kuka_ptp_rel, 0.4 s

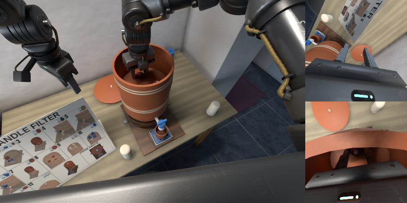R joints 107 0 -115 86 -63 11 -23, 559 -11 255, 13 4 -99, 34 -94 1, 45. L joints 123 30 -118 120 -67 19 -43, 460 220 332, 0 0 -100, 64 76 0, 45. Torso joints 735. Base. Head -7 57. Camera 119 -9 717, 54 -7 -84, -13 -99 0

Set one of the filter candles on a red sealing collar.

R: PTP_REL {A1 2.89, A2 0.48, A3 1.62, A4 0.61, A5 -1.73, A6 2.48, A7 0.11}
L: PTP_REL {A1 -1.14, A2 -1.21, A3 1.37, A4 3.80, A5 0.75, A6 -1.99, A7 6.70}
L: GRIP(63.8)
